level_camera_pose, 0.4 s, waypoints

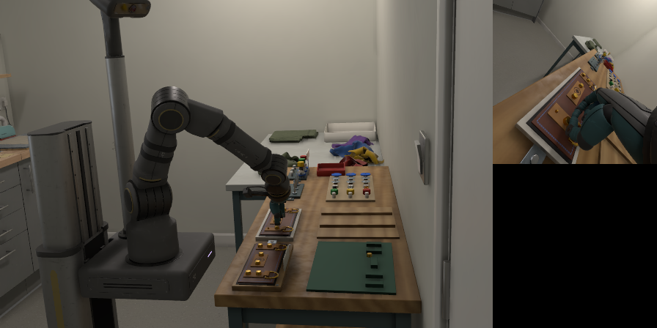R 60 516 1502, 0 100 0, 18 0 98, 0, tips 15 35 88, 16 44 89, 6 37 57. Base. Camera 546, -1 22 98, 100 6 0
R515629626500600500518500598000t500500500i500500500m500500500 B500500500

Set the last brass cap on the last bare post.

R522623619500600500530500595010t500488503i498512502m500499505
